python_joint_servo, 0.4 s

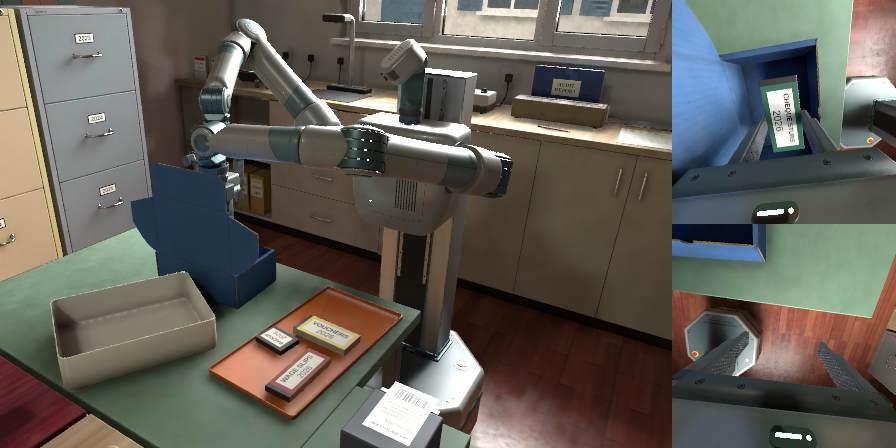R joints 9 130 -10 134 121 -64 30, 346 -441 870, 0 0 -100, 0 -100 0, 128. L joints 108 -18 -97 61 -69 87 -8, 557 -248 839, 0 0 -100, -100 -8 0, 61. Torso joints 472. Base. Camera 1377 597 1401, -78 -49 -40, -54 84 3
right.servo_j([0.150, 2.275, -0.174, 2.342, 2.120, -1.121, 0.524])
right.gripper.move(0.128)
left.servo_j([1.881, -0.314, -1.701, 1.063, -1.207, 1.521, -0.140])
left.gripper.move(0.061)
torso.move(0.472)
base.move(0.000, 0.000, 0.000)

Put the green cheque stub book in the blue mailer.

right.servo_j([0.151, 2.275, -0.174, 2.342, 2.120, -1.121, 0.524])
left.servo_j([1.786, -0.313, -1.768, 1.107, -1.272, 1.431, -0.109])
left.gripper.move(0.054)
